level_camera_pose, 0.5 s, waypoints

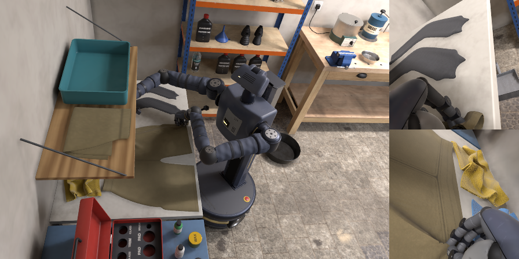R -268 1389 1176, -4 100 -3, -37 -4 -93, 0, tips 17 51 118, 21 63 124, 4 60 123, -12 61 122, -28 63 110. L 111 1389 1325, 0 100 0, 59 0 -81, 0, tips 14 -37 124, 21 -51 125, 8 -50 125, -13 -47 122, -28 -49 109. Base. Camera 2204, 10 73 68, 99 -13 0
R433847544496600497463496407000t500500500i500500500m500500500r500500500l500500500 L528847581500600500559500419000t500500500i500500500m500500500r500500500l500500500 B500500500

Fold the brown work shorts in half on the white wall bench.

R432848543497600497463496407000t503523487i499478492m501492498r500497500l500496500 L528848581500600500559500419001t507460478i498523488m497510494l500499500
